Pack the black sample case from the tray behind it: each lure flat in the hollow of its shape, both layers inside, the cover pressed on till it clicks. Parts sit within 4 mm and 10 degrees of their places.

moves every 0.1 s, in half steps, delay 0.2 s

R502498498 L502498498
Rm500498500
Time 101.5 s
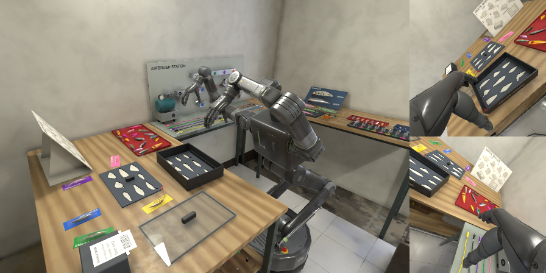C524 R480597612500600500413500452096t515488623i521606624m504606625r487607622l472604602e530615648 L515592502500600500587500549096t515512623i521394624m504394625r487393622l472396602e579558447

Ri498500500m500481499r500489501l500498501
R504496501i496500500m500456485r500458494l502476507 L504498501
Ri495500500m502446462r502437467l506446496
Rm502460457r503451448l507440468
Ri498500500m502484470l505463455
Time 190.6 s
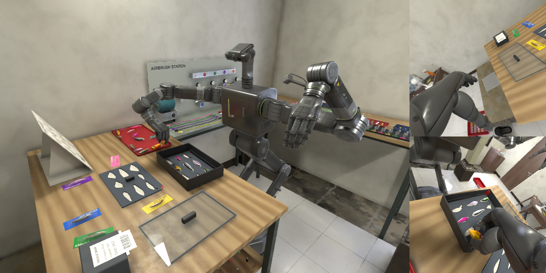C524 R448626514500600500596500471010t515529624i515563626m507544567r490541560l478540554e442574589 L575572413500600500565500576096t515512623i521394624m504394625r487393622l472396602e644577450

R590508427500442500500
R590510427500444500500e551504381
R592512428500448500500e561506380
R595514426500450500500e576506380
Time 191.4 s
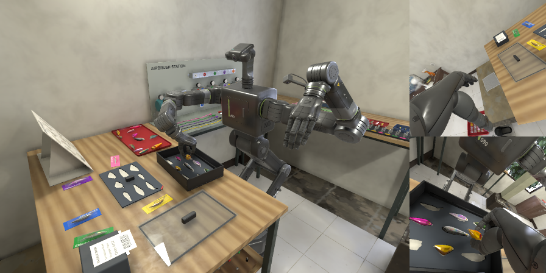C524 R487631482500600500588500548010t515529624i515563626m507544567r490541560l478540554e466578542 L575572413500600500565500576096t515512623i521394624m504394625r487393622l472396602e644577450

R536508475500488502500
hold
R500498502498500500500
hold
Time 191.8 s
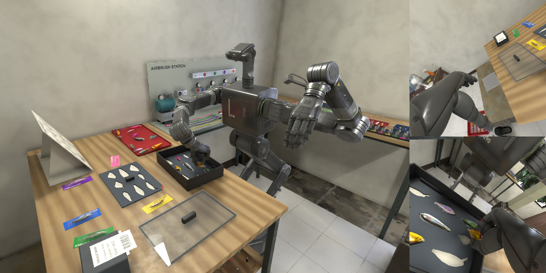C524 R496633475499600501582500557010t515529624i515563626m507544567r490541560l478540554e477580533 L575573413500600500565500576096t515512623i521394624m504394625r487393622l472396602e644577450

hold
hold
hold
hold
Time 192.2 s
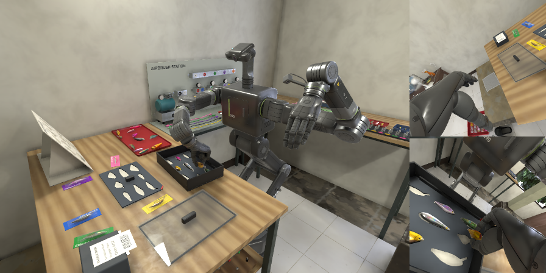C524 R495633475500600500582500557010t515529624i515563626m507544567r490541560l478540554e477580533 L575572413500600500565500576096t515512623i521394624m504394625r487393622l472396602e644577450

hold
R500522502500498498500t499505499m500500501
R500544502
R501560504500498500500
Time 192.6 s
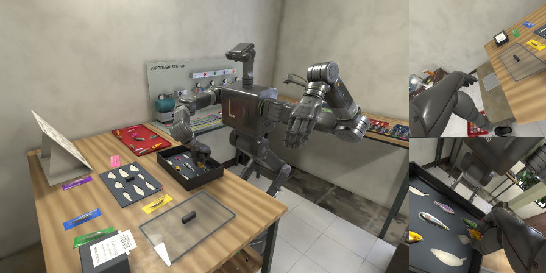C524 R496636475500600500581500558010t515529624i515563626m507544568r490541560l478540554e477581533 L575572413500600500565500576096t515512623i521394624m504394625r487393622l472396602e644577450

R501556504
R502544502
R500528502t501503499i501496499
R500514502t500501500i500499500
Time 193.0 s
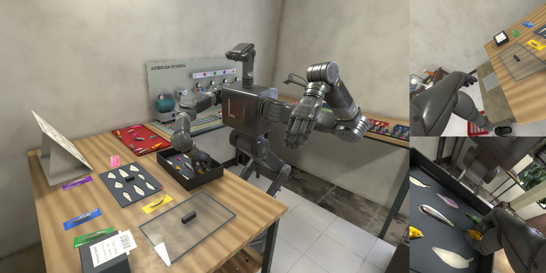C524 R496646475500600500581500558010t514529624i515563626m507544568r490541560l478540554e479587532 L575572413500600500565500576096t515512623i521394624m504394625r487393622l472396602e644577450

R499508504t500499500i500501500
Rt500499500i500501500
Rt500498500i500502500
Rt500498500i499503500
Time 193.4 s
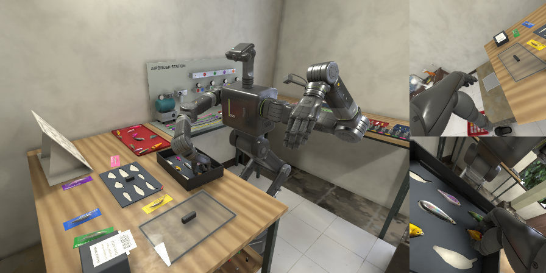C524 R496648475500600500581500558012t514528625i515564626m507544568r490541560l478540554e479589532 L575572413500600500565500576096t515512623i521394624m504394625r487393622l472396602e644577450

Rt500496500i499505500
R502498502t500498500
hold
hold
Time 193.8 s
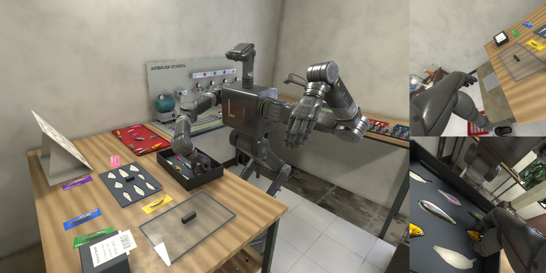C524 R495648475500600500581500558017t514525625i515569626m507544568r490541560l478540554e479589532 L575572413500600500565500576096t515512623i521394624m504394625r487393622l472396602e644577450

Ri500499500
R501498504
hold
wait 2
R499472504
